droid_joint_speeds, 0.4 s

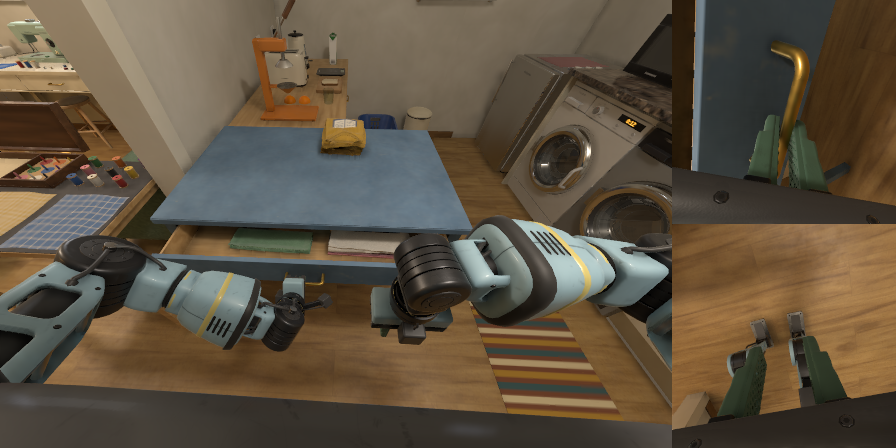R joints 97 33 -86 132 75 -96 99, 326 -100 886, 0 -1 -100, -1 -100 1, 34. L joints 91 26 -123 104 0 -75 29, 498 122 715, 78 0 -62, -62 0 -78, 10. Torso joints 426. Base. Head 3 48. Camera 181 4 1334, 67 3 -74, 5 -100 0

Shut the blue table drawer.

[0.00, 0.00, 0.00, 0.00, 0.00, 0.00, 0.00, 0.69, 0.07, -0.06, 0.06, -0.30, 0.13, 0.28, -0.09, 0.95, -0.001, 0.000, 0.000, 0.000, 0.00, 0.00]
